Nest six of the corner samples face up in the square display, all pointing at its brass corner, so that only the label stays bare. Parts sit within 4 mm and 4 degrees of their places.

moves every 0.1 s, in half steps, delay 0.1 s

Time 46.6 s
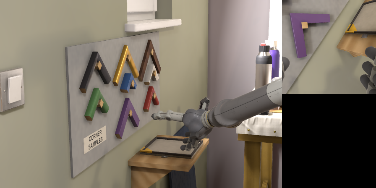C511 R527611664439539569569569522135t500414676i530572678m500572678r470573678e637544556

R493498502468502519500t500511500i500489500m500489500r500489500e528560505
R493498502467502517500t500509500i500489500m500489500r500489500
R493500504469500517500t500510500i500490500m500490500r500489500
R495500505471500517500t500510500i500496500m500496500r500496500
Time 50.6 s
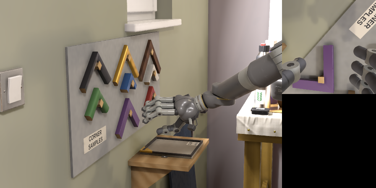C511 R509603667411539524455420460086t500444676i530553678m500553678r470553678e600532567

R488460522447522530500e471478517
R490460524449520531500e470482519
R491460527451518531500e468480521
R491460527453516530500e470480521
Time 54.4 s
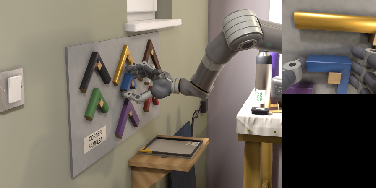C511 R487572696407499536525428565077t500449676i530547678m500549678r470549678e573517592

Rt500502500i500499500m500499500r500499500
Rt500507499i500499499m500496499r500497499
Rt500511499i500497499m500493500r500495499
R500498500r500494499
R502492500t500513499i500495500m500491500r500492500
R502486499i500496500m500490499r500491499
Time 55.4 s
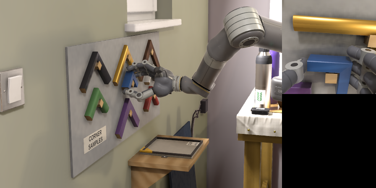C511 R489570695407499535525428565074t500452676i530541677m500549678r470549678e574515591

R555504487499498498500
R572512491500496492500e514498485
R571524512502492482500e492500506
R563534530503488472500e471496532
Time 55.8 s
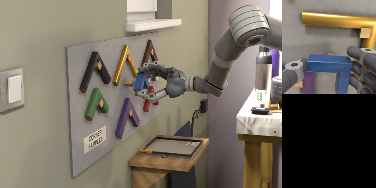C511 R504573693406506533518426565074t500451676i530540677m500549678r470548678e576514589

R551540542500486465500t500511498m500491499e461494548
R546542547500486465500e456500553
R544542546502486466500e455504557
R542542548502486466500t500511499e456510559
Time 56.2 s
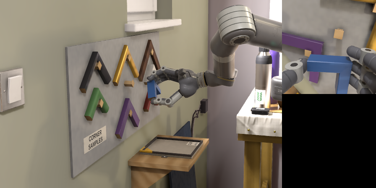C511 R515583702407530523492424565075t500451676i530540677m500549678r470548678e567514601

R539542549500488465500e461516558
R537542548501488463500e465522557
R535542548501486463500e466530555
R535544548502486466500e468538554
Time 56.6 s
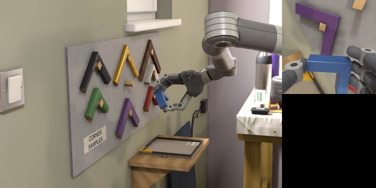C511 R523592712415551516469429563075t500451676i530540677m500549678r470548678e561517610

R533544549502488466500e473542551
R533544549502488466500e475544549
R532544547502488466500e479546550
R531544549502488466500e482550547
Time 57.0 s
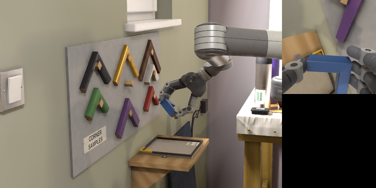C511 R531603724433573508442441557075t500451676i530540677m500549678r470548678e553529626

R529546548502488466500e483556545
R529546548502488466500e489558545
R528546546502488466500e493558546
R528548546502488466500e496558542
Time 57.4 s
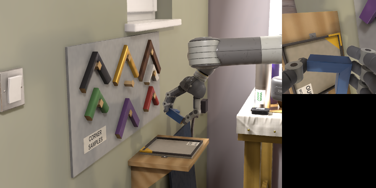C511 R539614734454589503424459549075t500451676i530540677m500549678r470548678e550541636

R528550546502486466500e499562539
R526550546502486466500e502564540
R526552544502488466500e505562536
R525554541504488468500e508558533
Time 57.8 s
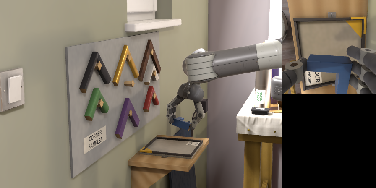C511 R544624743476597500412478541075t500451676i530540677m500549678r470548678e550551644

R523556541503488470500e512562534
R520558536502490474500
R513550524502494484500
R507534512
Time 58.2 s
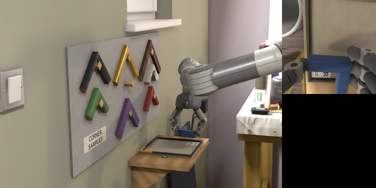C511 R550638752498600500406498534075t500451676i530540677m500549678r470548678e553565653

R503516503
R502504500502500500500
hold
hold
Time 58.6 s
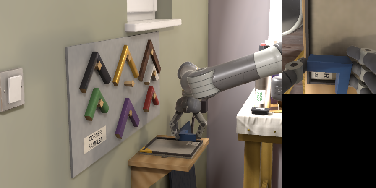C511 R550641752498600500406498533075t500451676i530540677m500549678r470548678e554567653

R502506500500498500500
R504514501500496502500
R504524501e505518503
R502530500e508522502
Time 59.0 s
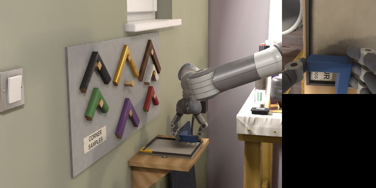C511 R551644753498600500405498531075t500451676i530540677m500549678r470548678e554569654

R500524500e506516501
R500512500
R504504501
R506500501
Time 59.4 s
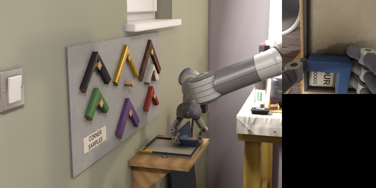C511 R551647753498600500405498531075t500451676i530540677m500549678r470548678e555571654

R505500503
R505500503
hold
R502500500
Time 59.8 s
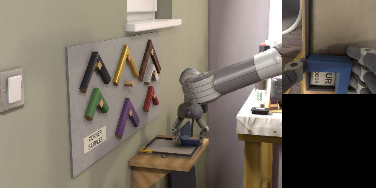C511 R552647753498600500405498532075t500451676i530540677m500549678r470548678e555571654

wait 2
Rt500506500m500495500r500496500
R500498500t500499500m500499500r500499500
Rt500498500i500502500m500501500r500501500
R500498500t500497500i500503500m500503500r500503500
R500486500t500497500i500505500m500504500r500504500
R500468500t500492500i500513500m500508500r500508500
R498444500500502502500t500485500i500521501m500515500r500515500e490468500
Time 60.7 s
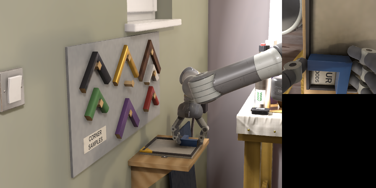C511 R552646753498600500405498532080t500448676i530543677m500552678r470551678e555570654

R498426500498504508500t500486500i500519501m500511500r500512500e487458503
R496430501498508518500i500512500r500507500
R493442502499512529500
R491452504498512533500
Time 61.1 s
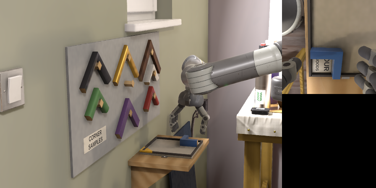C511 R551630753487599500407488536107t500434676i530564678m500564678r470564678e551558655

R489454503498512533500
R489454503498512534500e493446519
R487454503496514534500e495448519
R487456503496514532500
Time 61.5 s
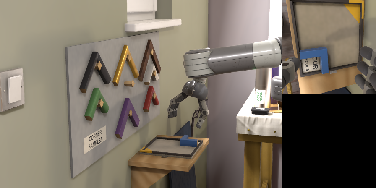C511 R548620754462593502418466545108t500433676i530565678m500565678r470564678e549545658

R484456504498512533500
R486458505498512534500
R486458505498514534500
R485456502498514533500e504446516
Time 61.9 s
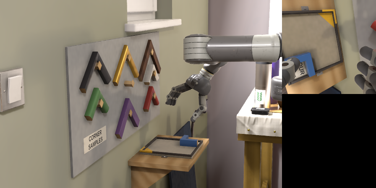C511 R544610755440580505434447553108t500433676i530565678m500565678r470564678e550532663

R483456502498512533500e507450520
R483458504498512534500e509444523
R483460504498512534500e512446526
R483458504498512534500e513448524
